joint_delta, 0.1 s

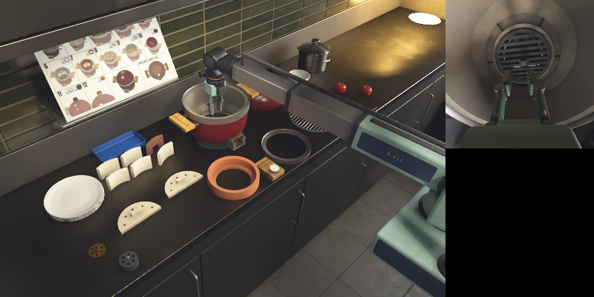R joints -8 94 214 214 0 -93 12, 931 126 136, 2 0 -100, -7 -100 0, 29. Torso joints 715. Base. Camera -45 955 1028, 56 -50 -65, -67 -75 0

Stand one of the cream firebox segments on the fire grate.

R475531491491495493633500 B500500500
